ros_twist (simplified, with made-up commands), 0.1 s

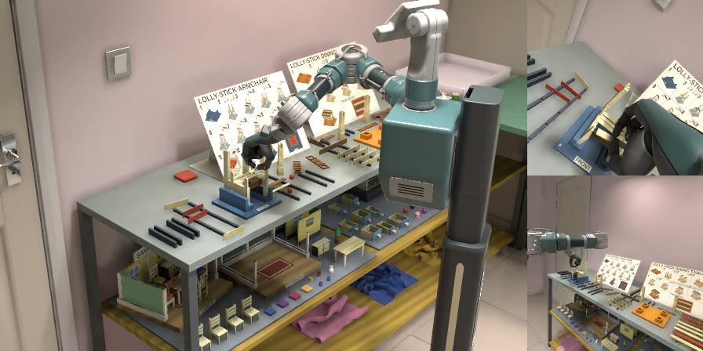R 505 -79 127, 6 0 -100, 96 -26 5, 0, tips 17 34 106, 19 55 108, 6 44 64, -10 42 58, -22 41 52. Base. Camera -257 1703 1037, 35 -83 -43, -92 -39 1

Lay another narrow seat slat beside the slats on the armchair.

twist: {linear: {x: 0.033, y: -0.015, z: -0.006}, angular: {x: -0.03, y: -0.11, z: -0.36}}
gripper: {position: 0.000}
thumb: {thumb_x: 0.000, thumb_y: 0.000, thumb_z: 0.000}
index: {index_x: 0.000, index_y: 0.000, index_z: 0.000}
middle: {middle_x: 0.000, middle_y: 0.000, middle_z: 0.000}
ring: {ring_x: 0.000, ring_y: 0.000, ring_z: 0.000}
little: {little_x: 0.000, little_y: 0.000, little_z: 0.000}
cmd_vel: {linear: {x: 0.000, y: 0.000}, angular: {z: 0.00}}
